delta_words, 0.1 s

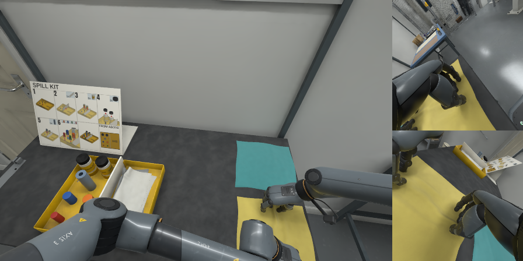R 279 687 271, 0 100 2, -99 -1 17, 24, tips 17 24 124, 26 77 125, 6 50 125, -13 50 121. L 244 687 91, 1 100 0, -99 1 17, 26, tips 17 -21 124, 26 -74 124, 6 -52 125, -13 -50 121. Base. Head -5 46. Camera 703, 0 72 70, 100 0 0

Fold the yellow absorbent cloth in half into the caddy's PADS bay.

R right 1 down 3 tipaway 0 close 17t501516497i499490499m500497498r499508500 L left 1 down 3 away 1 tipaway 0 close 11t501488498i500505499m500503498r499493500 B500500500 E499500
